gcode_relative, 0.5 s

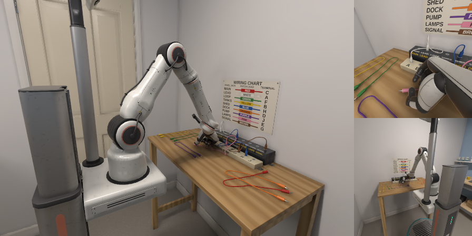R 604 235 23, -13 57 -81, 97 23 0, 8, tips 24 46 155, 25 88 156, 9 62 105, -14 57 94, -30 55 85. Base. Camera -81 -642 472, 48 84 -24, 87 -50 1

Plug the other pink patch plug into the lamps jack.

G91 G1 X-14.6 Y20.9 Z-21.0 A-0.5 B0.1 C0.5 S8.4
